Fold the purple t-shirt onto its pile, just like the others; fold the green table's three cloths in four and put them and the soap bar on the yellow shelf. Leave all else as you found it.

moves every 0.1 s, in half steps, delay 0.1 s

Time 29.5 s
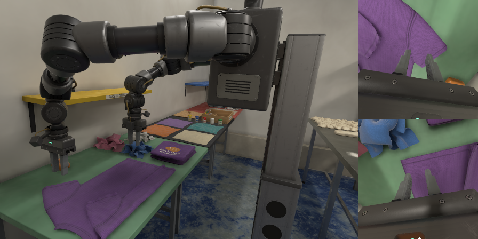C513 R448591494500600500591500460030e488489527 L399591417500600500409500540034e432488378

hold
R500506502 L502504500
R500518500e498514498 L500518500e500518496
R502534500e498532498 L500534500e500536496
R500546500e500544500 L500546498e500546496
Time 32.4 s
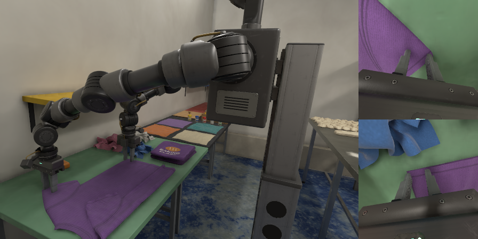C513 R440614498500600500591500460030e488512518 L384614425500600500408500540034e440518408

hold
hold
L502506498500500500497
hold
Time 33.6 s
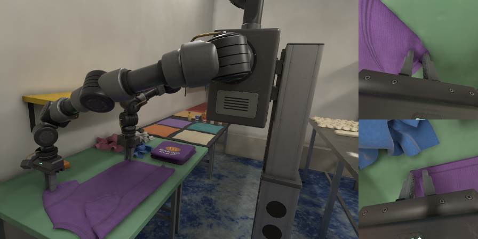C513 R441614497500600500591500459016e488512518 L384614425499600501408499540018e439517407

R500506502500500500497 L500506498498500500497
hold
R500506502500500500497 L500506498500500498497
hold
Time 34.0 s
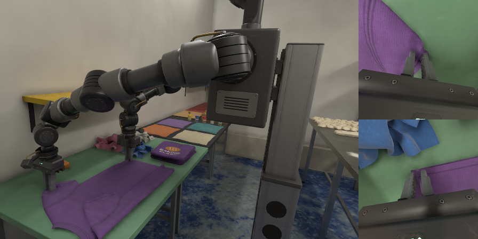C513 R441614497500600500591500459011e488512518 L384614425499600500408499540012e439517407

R500506500500500500497 L500506500500500500497
hold
R500506500500500500497 L500506500500500500497
hold
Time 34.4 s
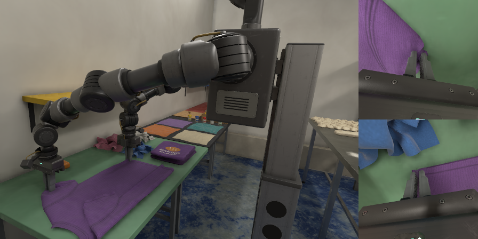C513 R441614497500600500591500459004e488512518 L384614425499600500408499540005e439517407

hold
L502506498
R502506500 L504506498
R504506498500500500507 L506506497
R506506499 L508506497
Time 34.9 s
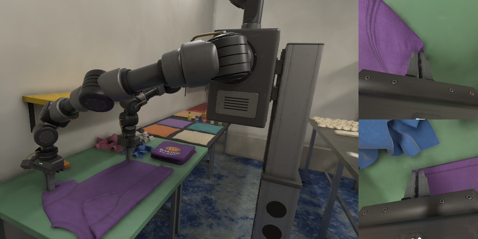C513 R441614497500600500591500459004e488512518 L384614425499600501408499540005e439517406

R506506499 L509506495
R506506497 L509506495
R506506497 L509506495
R508506497 L508506497
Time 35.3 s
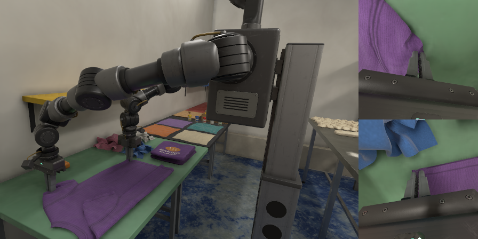C513 R441614497500600500591500459005e488512519 L385614424499600501408499540005e437515403

L506506497
R506506499 L506506497
R504506498 L506506497
R504506498
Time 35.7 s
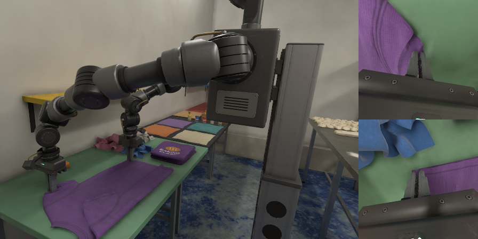C513 R443614497500600500591500459005e489512520 L386614424499600501408499540005e436514400

hold
L502506498
hold
hold
R502498498500500502490 L504494496500502500500
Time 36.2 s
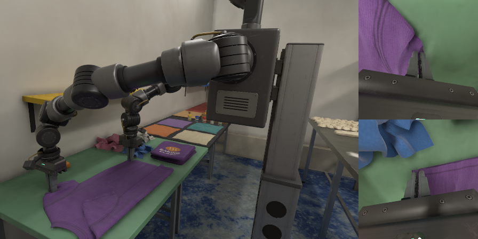C513 R443614496500600500591500459005e489512520 L387614423499600501408499540005e436514399

R504488498502500504500 L509480495500502504500
R504480498503502506500 L513464491501500506500
R509476495503502506500 L521452488503500508500
R511476495503502508500 L528450485505502509500
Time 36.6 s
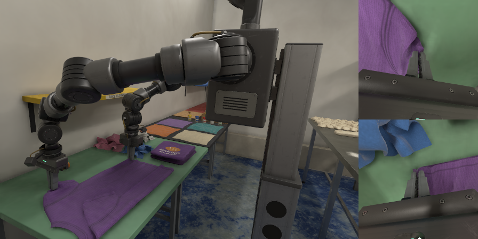C513 R443612496497600502591504459004e489510523 L388609422496600501409496541005e434509391

R513478495503502508500 L532452485505502507500
R513484495503500508500 L534458485503502508500e499460432
R513488495505500511500 L536462483505500511500e501464432
R513490493505500511500 L538464482505500511500
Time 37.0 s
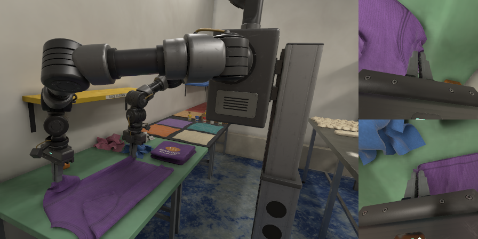C513 R446608495491599504590510459004e489506528 L395600419489599504410489542005e432500375

R515490493505500511500 L542466480505500509500
R515490493505500511500 L542470480505500509500
R517492494503500510500 L542474480505500511500
R517494492503500510500 L544476480503500510500
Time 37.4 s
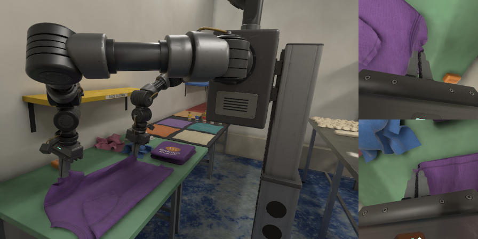C513 R449605494483598507589519459004e490505531 L403593415482598508411480541005e434495361

R517494492505500511500 L546480478503500508500
R517496494505500511500 L546488476505500511500
R517500494505500513500e498496496 L546496476505500513500
R517502494507500513500e497500490 L548504477505500513500
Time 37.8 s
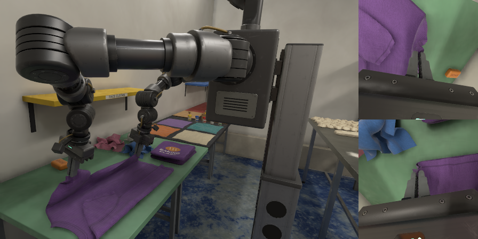C513 R452604492475596510587527459004e490505532 L413589410474596511413472540005e437493351

R517502492507500515500 L546510478507502513500
R517506494507500515500 L546518478507502513500
R515508493507500515500 L544522480507500513500
R513508493507500513500 L544524480507500513500e521526466
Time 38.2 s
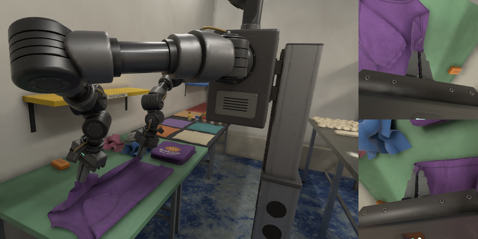C513 R456605491465593515584537461004e490505530 L423592406465592515416462539004e441496342

R513508493507500515500 L542526480507500515500e523528466
R515508493507500515500 L542528482507500515500
R515508493507500515500 L542530482507500515500
R513508493507500515500 L542532482507500515500
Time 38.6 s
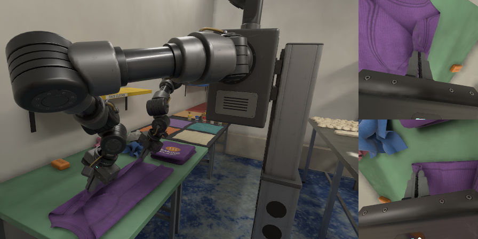C513 R458607489456588518580547463004e489509527 L431597402456588519421452537004e446503335

R513508495507500515500 L538532484507500513500
R511510495507500513500 L534534485507500513500
R510512497505500513500 L529534487507502513500e563566452
R506508497505500511500 L523528488505502513500e555564467
